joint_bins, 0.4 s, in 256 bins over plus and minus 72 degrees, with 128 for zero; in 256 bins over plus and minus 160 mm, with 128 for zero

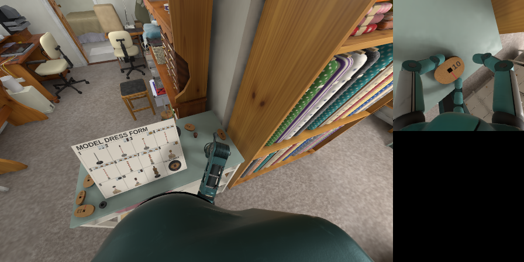R joints 46 7 119 21 -98 110, 352 -288 804, -3 -41 -91, -90 -38 20, 64, tips 0 -40 153, 35 20 153, -35 20 153. Torso joints 604. Base. Head -24 52. Camera 98 -30 1492, 56 -25 -79, -41 -91 0

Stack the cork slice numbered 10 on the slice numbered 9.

128 129 130 128 126 129 71 128 131 127 123 125 126 133 125 126 128 128 128 128 128 128
